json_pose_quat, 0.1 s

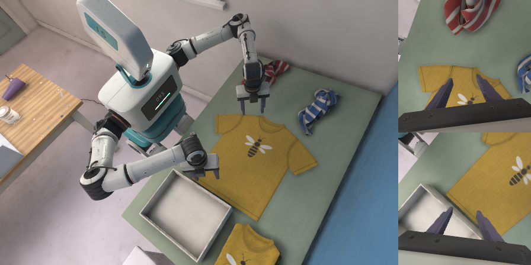R 464 -151 107, 0 0 -100, 81 59 0, 72. L 457 224 80, 0 0 -100, 81 59 0, 72. Base. Camera 770 -321 1004, -43 30 -85, 80 57 -20
{"right": {"position": [0.464, -0.151, 0.107], "rotation": [0.001, 0.453, 0.892, 0.002], "gripper": 0.072}, "left": {"position": [0.457, 0.224, 0.080], "rotation": [0.000, -0.452, -0.892, 0.002], "gripper": 0.072}, "base": [0.000, 0.000, 0.000]}

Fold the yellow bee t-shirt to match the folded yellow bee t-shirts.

{"right": {"position": [0.459, -0.152, 0.095], "rotation": [0.002, 0.521, 0.853, 0.002], "gripper": 0.064}, "left": {"position": [0.456, 0.227, 0.071], "rotation": [0.000, -0.521, -0.854, 0.002], "gripper": 0.065}}
